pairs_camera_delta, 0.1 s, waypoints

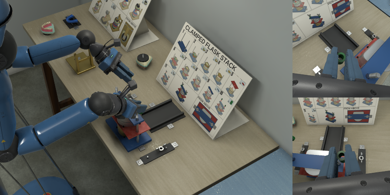R -22 32 1539, 55 5 84, 71 49 -50, 19. L -71 -83 1720, 73 63 28, -33 68 -66, 18. Base. Camera 2174, -1 -70 -71

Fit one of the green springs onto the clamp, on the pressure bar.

R: position x=-11 y=-5 z=+13 rotation rx=+0.1 ry=-0.6 rz=-0.5 grip=-9 | L: position x=+1 y=-2 z=-3 rotation rx=-0.1 ry=+0.1 rz=+0.0 grip=-9 | base forward=+0 left=+0 turn_left=+0.0
